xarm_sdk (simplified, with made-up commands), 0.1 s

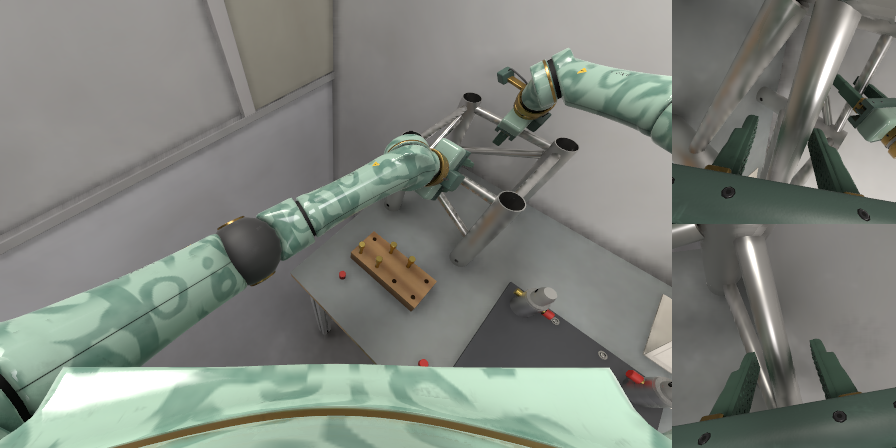R 679 -438 206, 44 -23 -87, 58 -66 47, 52. L 522 -271 211, 40 -73 -56, 38 -43 82, 52. Base. Head 0 57. Camera 118 0 635, 54 0 -84, 0 -100 0
right.set_servo_cartesian([679.3, -438.0, 205.8, 151.7, -9.1, 46.1])
right.set_gripper_position(403)
left.set_servo_cartesian([522.2, -271.2, 210.6, 124.2, 5.9, 33.0])
left.set_gripper_position(399)
base.move(0.0, 0.0, 0.0)
head.move(0.1, 57.0)

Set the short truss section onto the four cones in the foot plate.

right.set_servo_cartesian([679.4, -437.8, 206.2, 151.7, -9.1, 46.1])
right.set_gripper_position(140)
left.set_servo_cartesian([521.7, -271.4, 210.4, 124.4, 6.2, 33.0])
left.set_gripper_position(112)
base.move(0.1, 0.2, 0.0)
